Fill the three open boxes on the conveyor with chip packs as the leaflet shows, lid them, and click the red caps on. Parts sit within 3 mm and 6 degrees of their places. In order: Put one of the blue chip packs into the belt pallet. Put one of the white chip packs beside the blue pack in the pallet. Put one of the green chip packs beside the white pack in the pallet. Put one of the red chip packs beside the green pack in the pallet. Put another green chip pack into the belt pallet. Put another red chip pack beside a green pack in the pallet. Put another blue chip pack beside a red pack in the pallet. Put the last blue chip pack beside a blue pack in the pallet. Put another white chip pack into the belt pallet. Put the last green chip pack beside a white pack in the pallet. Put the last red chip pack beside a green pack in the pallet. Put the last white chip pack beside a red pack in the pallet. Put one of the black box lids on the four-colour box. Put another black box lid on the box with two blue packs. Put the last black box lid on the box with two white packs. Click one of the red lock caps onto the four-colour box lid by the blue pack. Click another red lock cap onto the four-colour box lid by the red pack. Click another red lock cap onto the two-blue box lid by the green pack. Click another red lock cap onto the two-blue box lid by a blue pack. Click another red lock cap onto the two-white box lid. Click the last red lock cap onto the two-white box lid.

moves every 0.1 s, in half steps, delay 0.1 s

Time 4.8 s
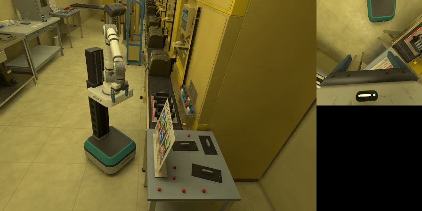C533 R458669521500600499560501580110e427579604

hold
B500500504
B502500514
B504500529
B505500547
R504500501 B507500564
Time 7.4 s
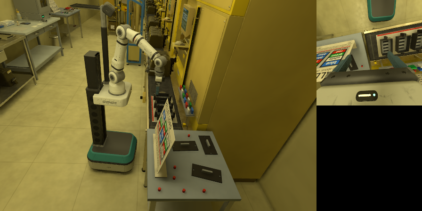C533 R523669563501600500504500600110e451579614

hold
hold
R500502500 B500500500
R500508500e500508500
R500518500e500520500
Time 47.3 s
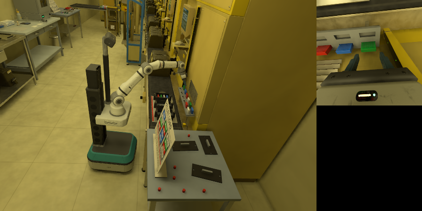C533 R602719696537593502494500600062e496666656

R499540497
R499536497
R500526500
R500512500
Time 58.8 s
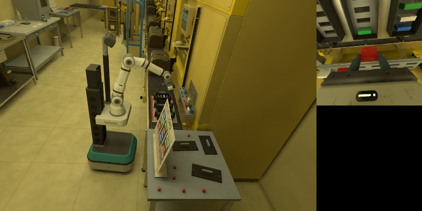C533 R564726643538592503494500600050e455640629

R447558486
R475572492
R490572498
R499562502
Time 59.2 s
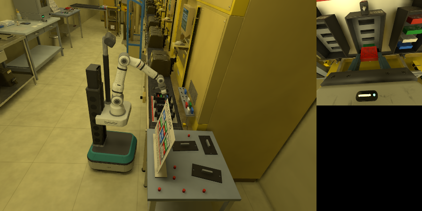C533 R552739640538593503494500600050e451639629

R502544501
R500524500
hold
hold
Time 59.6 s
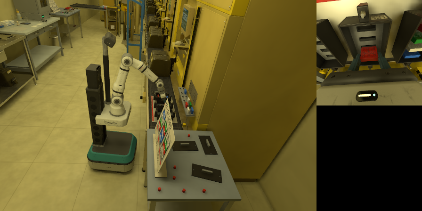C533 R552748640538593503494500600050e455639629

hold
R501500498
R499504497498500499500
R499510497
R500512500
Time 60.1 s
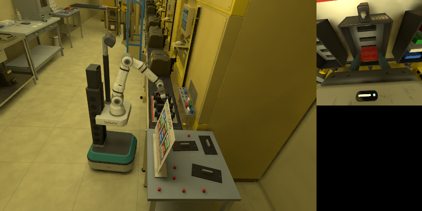C533 R552748639538593502493501600050e455639629

R500512500
R500512500
R500512500
R500512500
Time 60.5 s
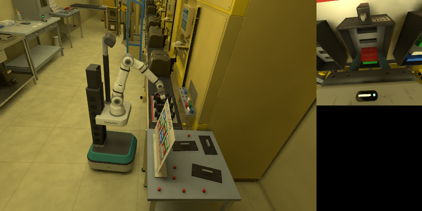C533 R552751639538593502494501600050e457640629

R500510500
R500508500
hold
hold
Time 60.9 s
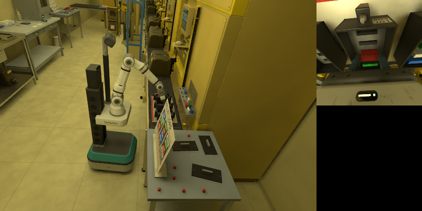C533 R552753639538592502494501600050e458640629

hold
R500500500499500502514
R500500500499500502507
hold
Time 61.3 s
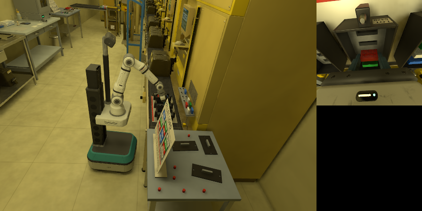C533 R552753639537593502494501600055e458640630

hold
hold
hold
R500482500
R500460500
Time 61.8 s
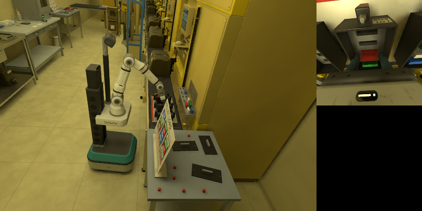C533 R552753639537593502494501600057e458640630

R502432501
R507416505
R522416515
R541428527500500500505
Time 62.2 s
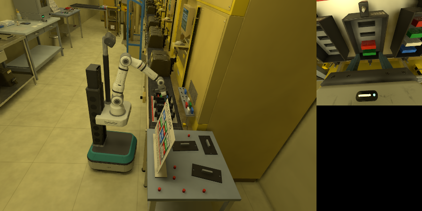C533 R554736641537593502494501600057e451638629

R565448542
R580464554
R586474559
R587474557
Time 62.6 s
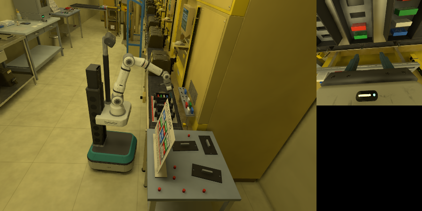C533 R569728651537593501494501600062e461641632

R585472557
R586472559
R586474559
R586474559
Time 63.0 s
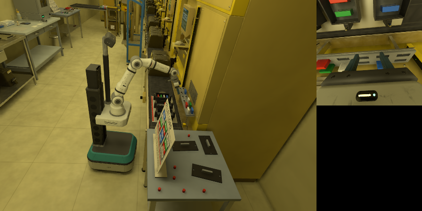C533 R586722663537593501494501600062e477648638

R582474555503500499500
R575476550
R556482537
R537488525
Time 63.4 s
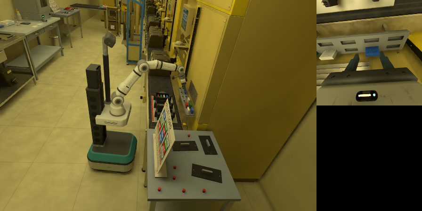C533 R600718672537593502494500600062e488656643

R518492514
hold
hold
hold
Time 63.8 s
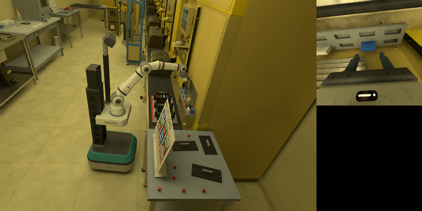C533 R604717675537593502494500600062e493660645

hold
hold
R501512498
R501524498
R501538498
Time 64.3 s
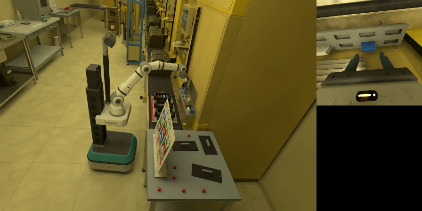C533 R604719675537593502494500600062e493660645

R499542497
R499536497
R500524500
R500512500
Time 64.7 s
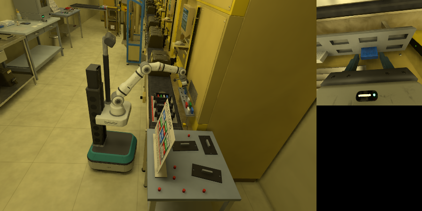C533 R604726674537593502494500600062e494660645

hold
hold
R500498500498500499480
R500500500
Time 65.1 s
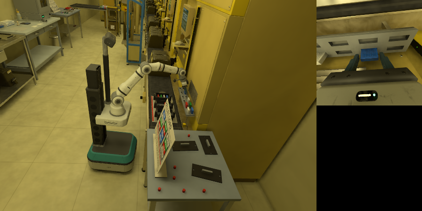C533 R604727674537593502494500600061e494660645

hold
hold
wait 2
R498484499
R496468499
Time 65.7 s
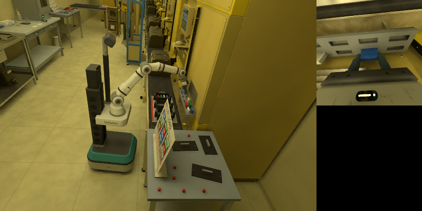C533 R604727674537593502494501600050e494660646

R486462492501500498490
R472470485
R448486469
R428502459
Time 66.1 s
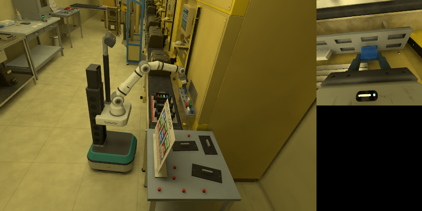C533 R600720672538592502494500600050e487655643

R414510450
R409512448501500503500
R408512445
R407512447
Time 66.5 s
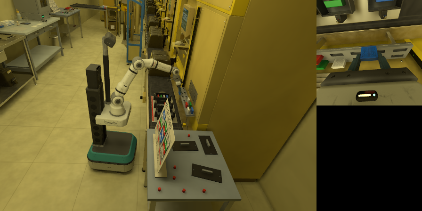C533 R583723662538592503493500600050e471645636

R407512447
R407514447
R409514448
R409514448
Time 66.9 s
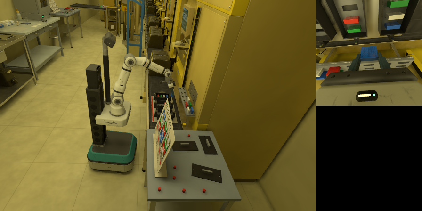C533 R564725651538592503494500600050e454639631

R414518452
R423524455
R444542468
R465558480
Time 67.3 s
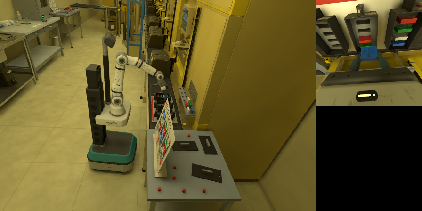C533 R547730641538592503493500600050e441637627

R486570492
R497568497
R500556500
R498540499
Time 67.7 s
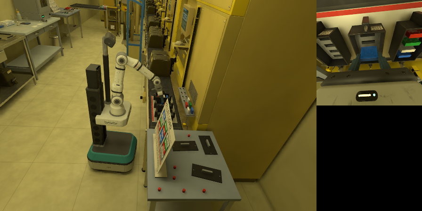C533 R544744639537593502494500600050e446638628

R498520499
hold
hold
hold
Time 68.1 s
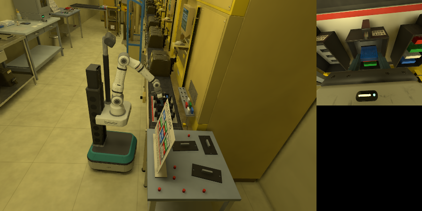C533 R544747639537593502494500600050e448638628

hold
R500500500
R502504501
R502510501499500497500
R503512499
R501512498
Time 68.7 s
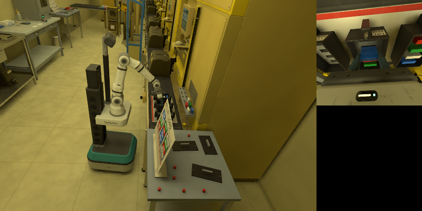C533 R544749639538592502494501600050e449638628

R501512498
R500514500
R500512500
R500512500
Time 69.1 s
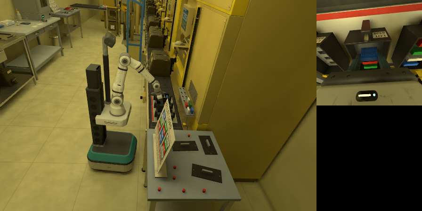C533 R544751639538592502494501600050e450638629

R500510500
hold
hold
R500500500500500500514
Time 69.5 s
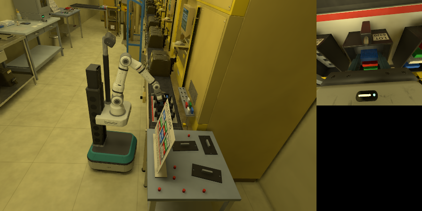C533 R544753639539592502494501600050e451639629

R500500500500500500507
hold
hold
hold
R500500500
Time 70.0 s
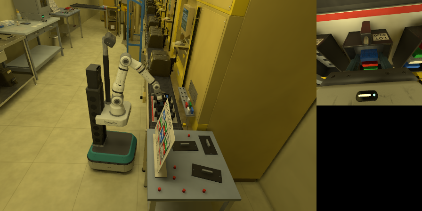C533 R544753639539592502494501600057e451639629

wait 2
R500482500
R500460500
R502432501
R503414499
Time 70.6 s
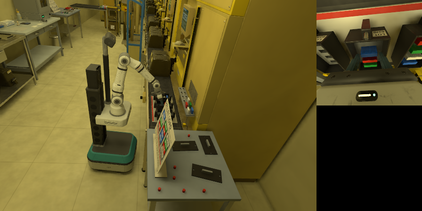C533 R544746639539592502494501600057e447638628

R514402491
R525402480500500500504
R545414468
R560430457
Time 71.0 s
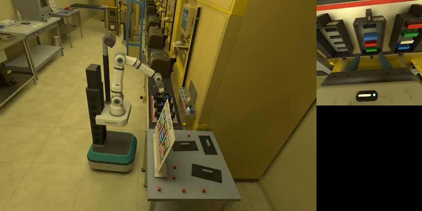C533 R549726635539592502493501600057e441637627

R575456445
R582474437499500502505
R585488434
R585492434
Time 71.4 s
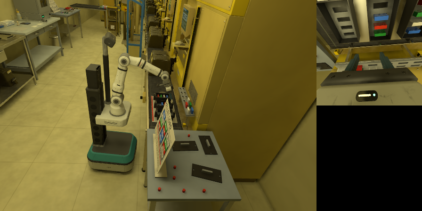C533 R566719623537593502493501600062e454639625

R585494434
R585494434501502498500
R585496434
R585496434500500500500
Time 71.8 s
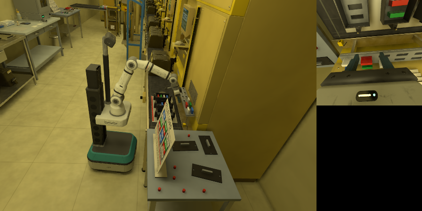C533 R583718610537593502494500600062e471645621

R585494434
R585496434
R580494437
R574496443
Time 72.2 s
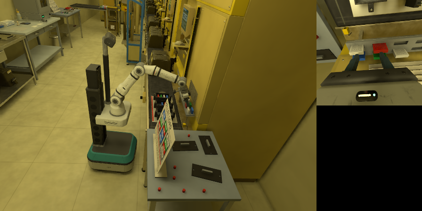C533 R598717598537593502494500600062e484652616

R557496458
R537498471501500498500
R518498486
hold
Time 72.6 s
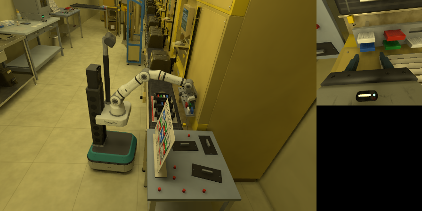C533 R609717590537593503493500600062e497662610

hold
hold
hold
hold
R498510499
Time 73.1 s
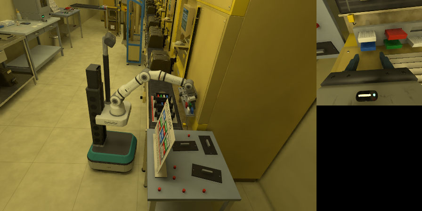C533 R609717590537593503493500600062e497662610

R498524499
R498536499
R499542497
R499536497
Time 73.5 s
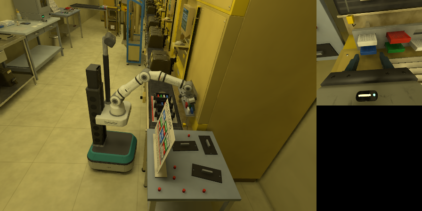C533 R609723590537593503493500600062e497662610

R499526497
R500514500
hold
hold
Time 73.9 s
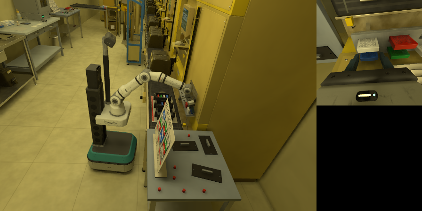C533 R609727589538593503493500600062e497662610

R498498499500500500480
hold
R500500500
hold
